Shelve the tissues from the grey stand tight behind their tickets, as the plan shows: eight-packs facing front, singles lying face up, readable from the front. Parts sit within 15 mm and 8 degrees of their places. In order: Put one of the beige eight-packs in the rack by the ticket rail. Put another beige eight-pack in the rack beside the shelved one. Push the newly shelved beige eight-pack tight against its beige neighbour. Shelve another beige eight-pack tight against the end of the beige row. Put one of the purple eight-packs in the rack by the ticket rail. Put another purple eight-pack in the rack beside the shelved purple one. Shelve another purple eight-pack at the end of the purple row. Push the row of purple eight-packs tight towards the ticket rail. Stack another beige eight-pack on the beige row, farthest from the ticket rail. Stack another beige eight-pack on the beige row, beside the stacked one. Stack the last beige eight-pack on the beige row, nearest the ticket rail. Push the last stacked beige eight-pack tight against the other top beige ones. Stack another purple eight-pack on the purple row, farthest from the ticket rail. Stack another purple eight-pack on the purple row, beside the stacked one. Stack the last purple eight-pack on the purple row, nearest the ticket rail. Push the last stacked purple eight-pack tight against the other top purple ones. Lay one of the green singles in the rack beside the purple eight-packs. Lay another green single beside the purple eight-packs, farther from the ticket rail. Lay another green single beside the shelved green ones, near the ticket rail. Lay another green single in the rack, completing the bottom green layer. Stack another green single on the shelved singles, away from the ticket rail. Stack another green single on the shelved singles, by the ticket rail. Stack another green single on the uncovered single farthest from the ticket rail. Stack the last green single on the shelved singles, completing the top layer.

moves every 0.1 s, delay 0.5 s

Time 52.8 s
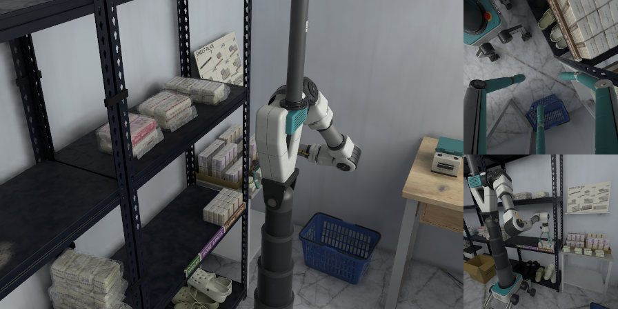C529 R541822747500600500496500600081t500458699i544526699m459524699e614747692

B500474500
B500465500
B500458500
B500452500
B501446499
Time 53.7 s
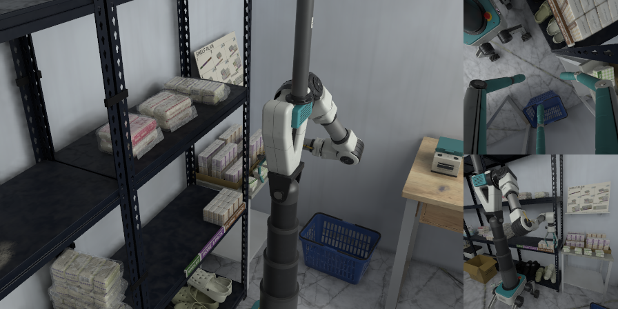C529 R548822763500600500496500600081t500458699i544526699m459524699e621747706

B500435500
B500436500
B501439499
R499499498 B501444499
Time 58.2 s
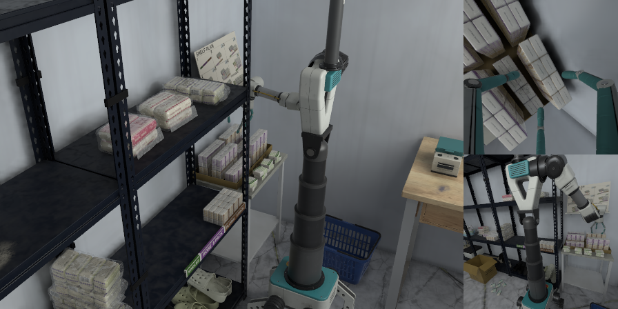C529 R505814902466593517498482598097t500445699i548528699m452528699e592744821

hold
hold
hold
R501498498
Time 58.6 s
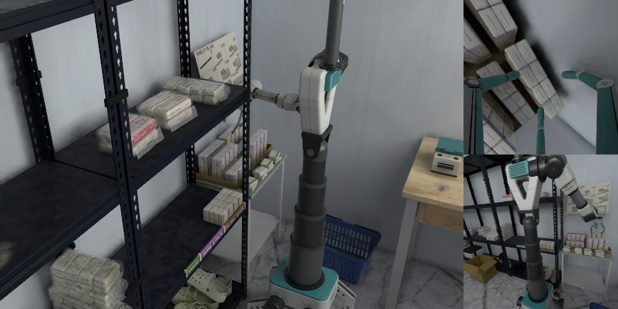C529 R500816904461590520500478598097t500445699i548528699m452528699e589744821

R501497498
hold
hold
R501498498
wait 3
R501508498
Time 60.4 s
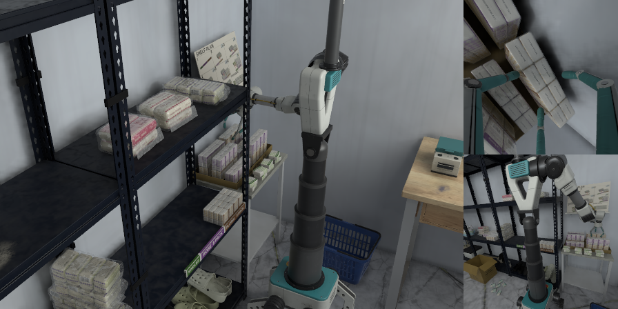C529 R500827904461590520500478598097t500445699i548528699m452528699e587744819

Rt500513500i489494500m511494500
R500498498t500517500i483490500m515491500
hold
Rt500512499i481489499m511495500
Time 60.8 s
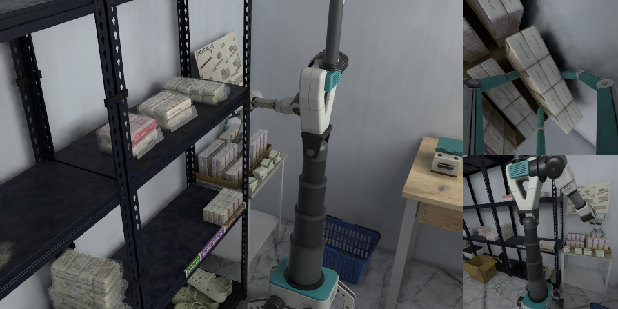C529 R500831904461590520500478598097t500445699i548528699m452528699e585745819

Rt500516499i481488499m515495500
Rt500519498i481488498m518496499
Rt500519498m520498498
Rt500514497m518502497
Rt500507498m515506497
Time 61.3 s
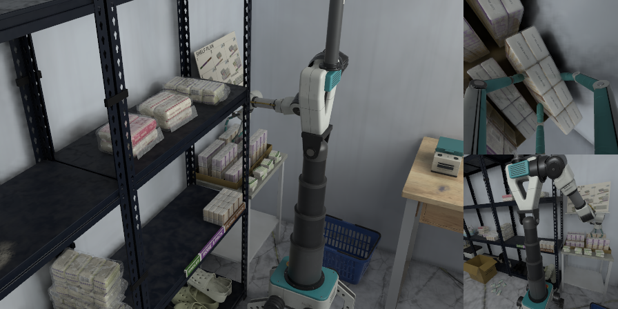C529 R500831904461590520500478598077t500456700i541525700m462520699e585745819

hold
hold
hold
R507484495e515501504
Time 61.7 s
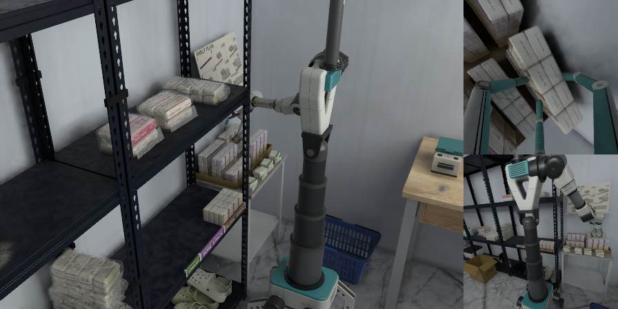C529 R500830904461590520500478598065t500468700i543527701m470515700e585744819

R514468492
R520451489500499500500
R524443487t500484502m487503501
R523443487t500477502m481504501
R520449488t500475501m478507500
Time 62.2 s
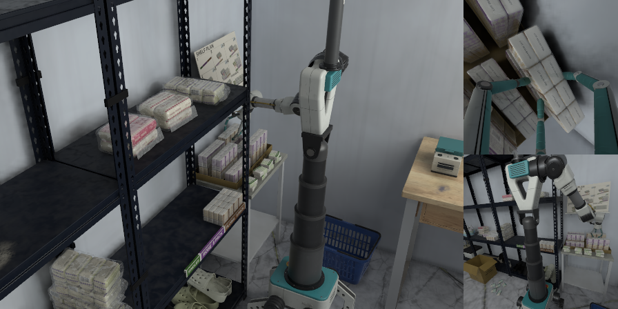C529 R500831904461590520500478598063t500470698i544527701m473516699e585744819

R514464491t500488500m490509500
R508479494t500506499i490494498m506508499
Rt500517499m517505500
hold
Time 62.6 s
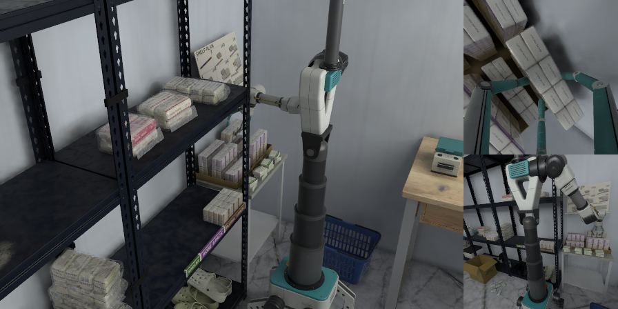C529 R505819901461590520500478598063t500467699i542524701m471516699e596746819

Rt500509500i488491497m511499500
Rt500503500i484490496m507497500
R501496498t500502500m506497500
R506491496i484492497m507499500
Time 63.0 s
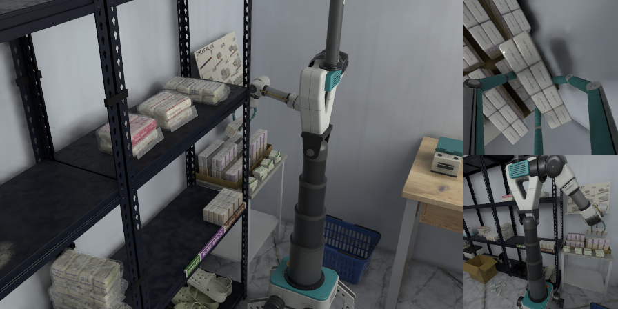C529 R510807898461590520499478598082t500445700i529517700m451523700e604747819

R513487492i485493497m508501500
R530489484500500499500t500503500
R546493475499500498500
R561498467499500497500
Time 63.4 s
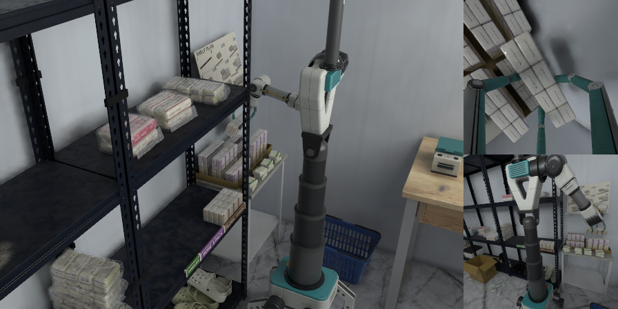C529 R510807898461590520499478598079t500451700i533519700m456526700e605747819

R570501462498500496500
R576502459498501495500
R578502458498501495500
R579502457498500495500
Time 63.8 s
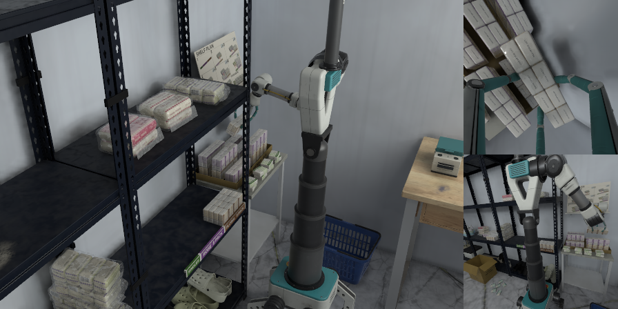C529 R514804897461590520499478598079t500450700i531520700m455526700e609747819

R579502457498500494500
R579502457498500495500
R578502458498500495500
R578504457498500496500
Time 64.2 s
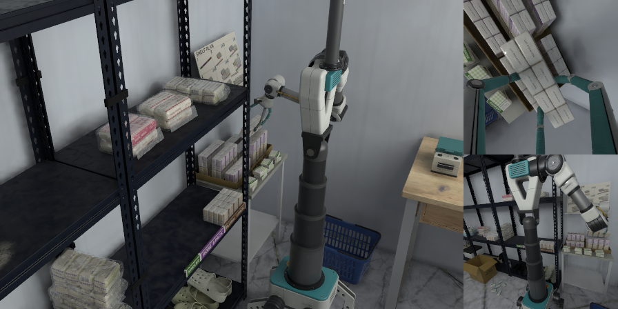C529 R534805886464591518499480598080t500450700i531520700m455525700e628749811

R576507454e556481444
R566516450e548482438
R553526445e537486435
R532538442500501499500e520495437
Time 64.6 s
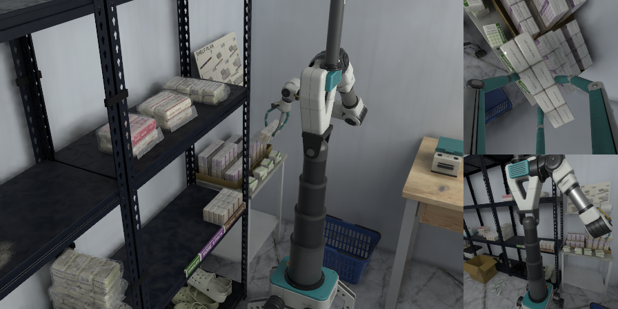C529 R558806873469594517498482598080t500450700i531520700m455525700e648748798

R513547441
R497547448
R490541458
R490527473
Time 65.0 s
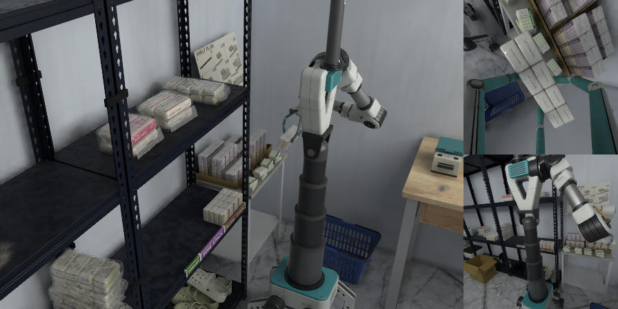C529 R580808861472595515498483599080t500450700i531520700m455525700e665744780

R493514485
hold
hold
hold
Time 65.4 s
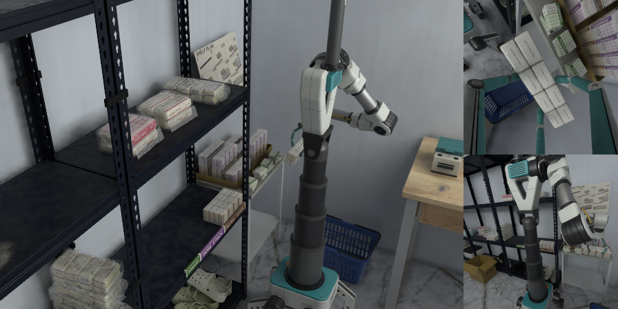C529 R589822841472595516499483599080t500450700i531520700m455525700e669743761

hold
hold
hold
R499500501
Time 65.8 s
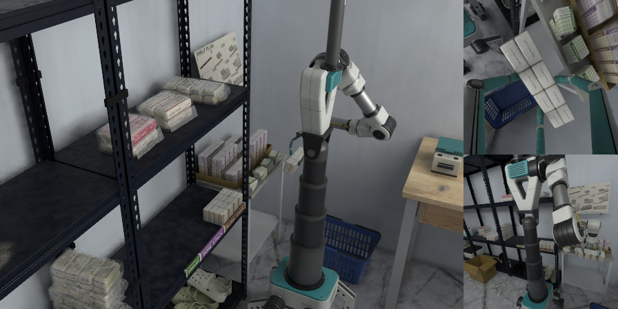C529 R587829834473595516499483599080t500450700i531520700m455525700e667745755

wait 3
R499499499
hold
hold
B500502500
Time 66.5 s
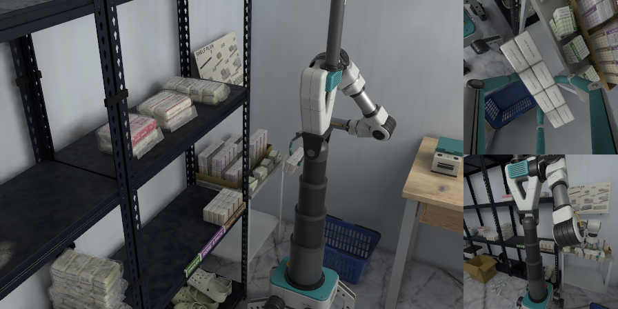C529 R587829835473595516498483599080t500450700i531520700m455525700e667746756

B500509500
B500519500
B500529500
B500539500
B500548500
B500555500
B500560500
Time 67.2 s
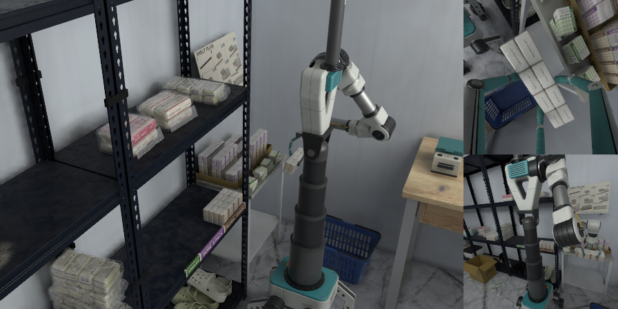C529 R586830834472595515499484599080t500450700i531520700m455525700e666746754

B500564500
B500567500
B500569501
B500569501
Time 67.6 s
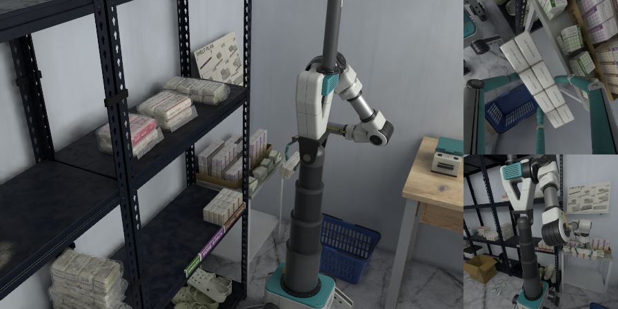C529 R579830820472595515499484599080t500450700i531520700m455525700e658746740

B500568500
B500565500
B500561500
B500555500
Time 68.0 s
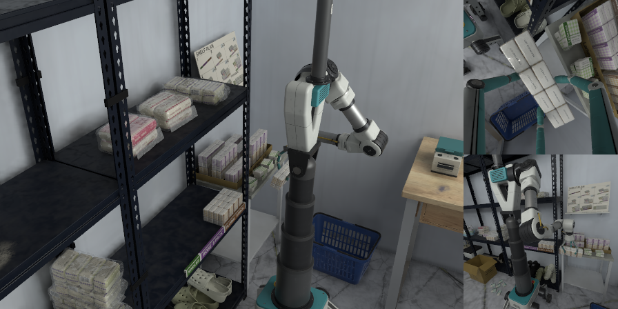C529 R566829796473595516499483599080t500450700i531520700m455525700e646746716

B500548500
B500540500
B501531500
B500521500
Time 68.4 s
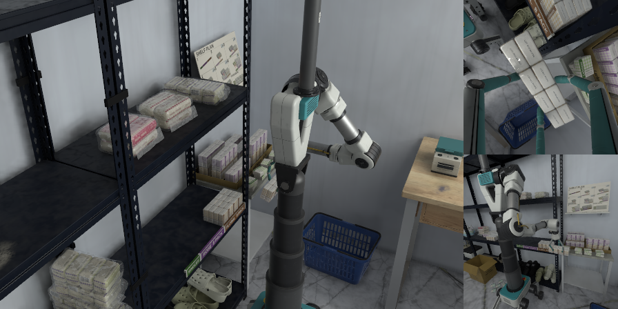C529 R554829773473595516498483599080t500450700i531520700m455525700e632746691

B500510500
hold
hold
hold
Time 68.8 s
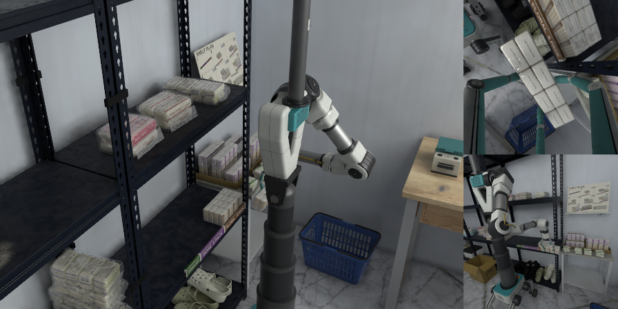C529 R543829753473595516498483599080t500450700i531520700m455525700e622746673

hold
hold
hold
hold
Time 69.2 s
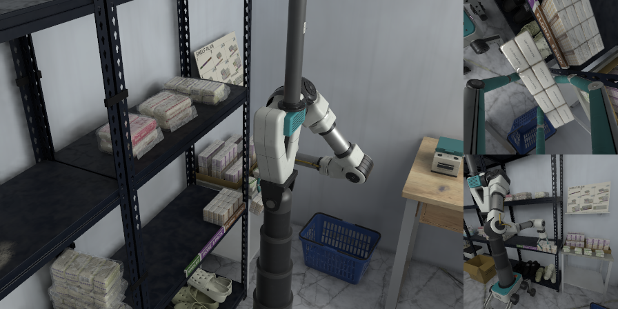C529 R539829746473595516498483599080t500450700i531520700m455525700e619746668

hold
hold
R497498498
R485494490
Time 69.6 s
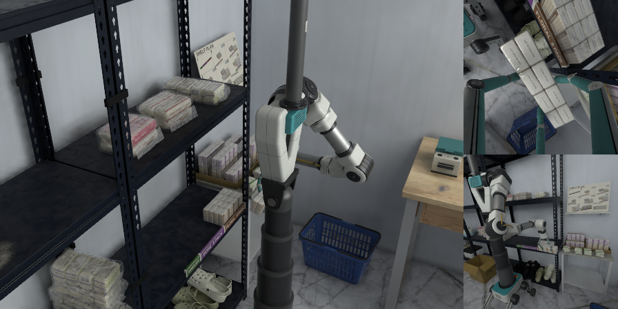C529 R540830747472595515498484599080t500450700i531520700m455525700e620746668

R469490481500500499500
R449487475
R432485477500500498500
R421486488500500498500
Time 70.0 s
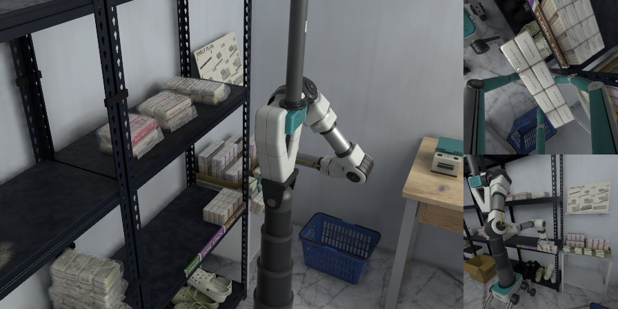C529 R540829747473595515498483599080t500450700i531520700m455525700e619746668

R416488502500500498500
R416492516500500498500
R418495527500500497500
R420496535
